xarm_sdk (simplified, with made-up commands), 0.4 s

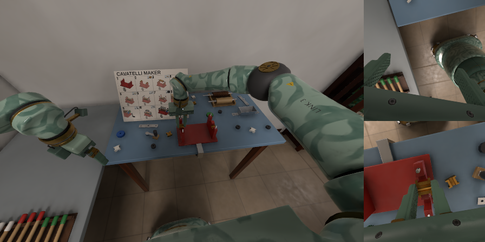R 535 -88 118, -18 2 -98, 4 100 2, 24. L 392 259 193, 1 -1 -100, -50 -87 1, 110. Base. Camera 145 -15 586, 66 -13 -74, -19 -98 0
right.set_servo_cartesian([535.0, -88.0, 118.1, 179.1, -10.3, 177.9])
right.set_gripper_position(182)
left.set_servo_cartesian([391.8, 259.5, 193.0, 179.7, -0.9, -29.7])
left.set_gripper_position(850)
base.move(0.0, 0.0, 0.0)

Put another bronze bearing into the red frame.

right.set_servo_cartesian([536.7, -88.9, 115.7, 179.1, -10.0, 176.7])
right.set_gripper_position(4)
left.set_servo_cartesian([392.4, 259.6, 192.8, 179.7, -0.8, -29.7])
